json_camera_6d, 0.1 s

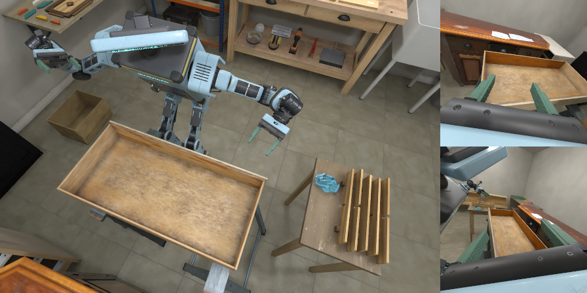R -656 -329 943, 74 62 -27, -58 37 -73, 110. L 154 0 884, -61 79 -3, -77 -58 25, 75. Base. Camera 1093, 2 -51 -86
{"right": {"position": [-0.656, -0.329, 0.943], "rotation": [0.352, -0.695, -0.628, -0.577, 0.367, -0.730], "gripper": 0.110}, "left": {"position": [0.154, 0.000, 0.884], "rotation": [-0.178, -0.177, -0.968, -0.773, -0.584, 0.249], "gripper": 0.075}, "base": [0.000, 0.000, 0.000]}

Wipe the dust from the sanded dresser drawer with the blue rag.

{"right": {"position": [-0.656, -0.328, 0.943], "rotation": [0.352, -0.694, -0.628, -0.577, 0.367, -0.730], "gripper": 0.110}, "left": {"position": [0.201, 0.014, 0.906], "rotation": [-0.176, -0.129, -0.976, -0.842, -0.494, 0.217], "gripper": 0.075}, "base": [0.000, 0.000, 0.000]}
